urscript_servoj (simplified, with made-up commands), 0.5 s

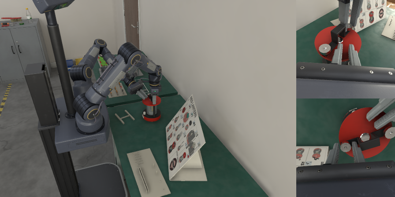R joints -23 50 2 88 -24 53 56, 486 -11 163, -1 1 -100, 25 97 1, 30. L joints 56 62 51 125 -61 -6 145, 448 67 154, 45 -79 -41, -87 -50 0, 14. Torso joints 583. Base. Camera 59 -1211 983, 26 81 -53, 95 -31 -1
right: servoj([-0.4025, 0.8752, 0.0379, 1.5335, -0.4240, 0.9292, 0.9706])
right: rq_move(186)
left: servoj([0.9793, 1.0830, 0.8862, 2.1795, -1.0626, -0.1047, 2.5372])
left: rq_move(223)
set_torso([0.583])
set_base([0.000, 0.000, 0.0000])

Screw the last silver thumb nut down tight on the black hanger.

right: servoj([-0.2471, 0.8977, 0.2778, 1.5291, -0.6384, 1.0031, -0.0206])
left: servoj([0.9683, 1.0769, 0.8721, 2.1763, -1.0572, -0.1030, 2.5369])
